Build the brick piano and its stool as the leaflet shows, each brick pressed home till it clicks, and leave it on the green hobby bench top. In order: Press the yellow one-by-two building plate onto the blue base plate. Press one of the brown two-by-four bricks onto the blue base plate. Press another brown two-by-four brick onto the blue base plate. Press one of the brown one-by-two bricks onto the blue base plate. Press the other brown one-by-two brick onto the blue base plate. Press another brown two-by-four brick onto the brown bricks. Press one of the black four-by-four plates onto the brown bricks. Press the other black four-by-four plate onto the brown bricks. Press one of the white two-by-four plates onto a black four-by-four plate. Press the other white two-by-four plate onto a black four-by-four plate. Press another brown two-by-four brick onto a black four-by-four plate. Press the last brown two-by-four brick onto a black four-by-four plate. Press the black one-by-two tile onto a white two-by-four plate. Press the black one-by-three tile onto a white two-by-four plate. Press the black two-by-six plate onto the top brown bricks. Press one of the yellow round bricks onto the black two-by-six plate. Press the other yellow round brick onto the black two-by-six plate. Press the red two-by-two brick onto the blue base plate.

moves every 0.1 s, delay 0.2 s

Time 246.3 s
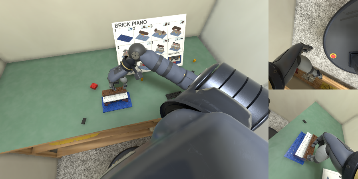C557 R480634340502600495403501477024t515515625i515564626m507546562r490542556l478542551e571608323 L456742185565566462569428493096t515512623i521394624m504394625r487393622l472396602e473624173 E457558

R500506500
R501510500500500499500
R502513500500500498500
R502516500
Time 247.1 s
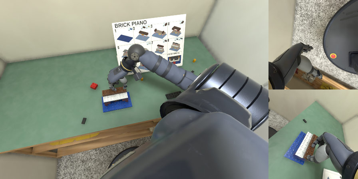C557 R479636340503600496403502477025t515514625i515563625m507546562r490542556l478542551e571609324 L456742186565566463569428493096t515512623i521394624m504394625r487393622l472396602e473624174 E457558

R503516500500500494500
hold
hold
hold
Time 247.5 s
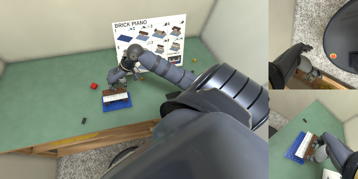C557 R479636341505600496403504477026t515513625i515562625m507546562r490542556l478542551e570609324 L456742186565566463569428493096t515512623i521394624m504394625r487393622l472396602e473624174 E457558

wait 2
R504512500500500498500
R502508500499500500500i502489497r500501500
R501504500499500501500t501513498i501495499m500499503r500500502l500499501
R499501499499500502500t500506499i500507500m500500504r500498506l500499503
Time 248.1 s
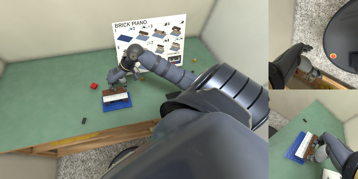C557 R479636341505600496403504478025t515514625i515563625m507546562r490542556l478542551e570609324 L456742186565566463569428493096t515512623i521394624m504394625r487393622l472396602e473624174 E457558

R498501499t500500499i500515500m499499509r500498505l501497506
Ri500516500m499499505r500499507l501498507
Rt500497500i500513500m500500506
R500500500m500499504r500499503
